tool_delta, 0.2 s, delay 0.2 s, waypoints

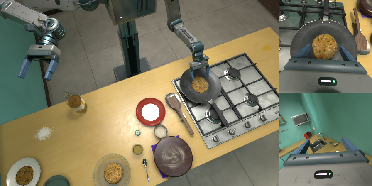R -402 534 314, -18 7 -98, -96 19 19, 110. L 379 1062 586, 21 71 -67, -95 0 -31, 100. Camera 1167, -4 91 41, 100 4 0

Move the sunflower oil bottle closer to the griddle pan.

R501499500500500500500 L501503424484507515510
